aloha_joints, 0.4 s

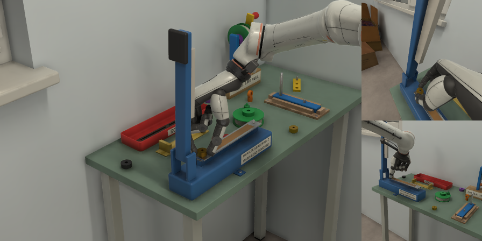R joints 35 7 108 25 74 -87, 542 -130 94, -10 34 -94, 96 28 0, 7, tips 21 45 176, 23 85 178, 9 62 96, -14 58 85, -30 58 77. Torso joints 271. Camera 23 1018 831, 40 -79 -46, -90 -43 -4
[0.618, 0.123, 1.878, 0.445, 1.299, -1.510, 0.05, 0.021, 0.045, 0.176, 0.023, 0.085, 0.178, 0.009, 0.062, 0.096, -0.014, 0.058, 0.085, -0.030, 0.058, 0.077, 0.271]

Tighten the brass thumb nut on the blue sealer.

[0.600, -0.026, 2.044, 0.541, 1.010, -1.185, 0.00, 0.023, 0.065, 0.170, 0.027, 0.060, 0.169, 0.009, 0.062, 0.091, -0.015, 0.059, 0.080, -0.030, 0.059, 0.073, 0.271]
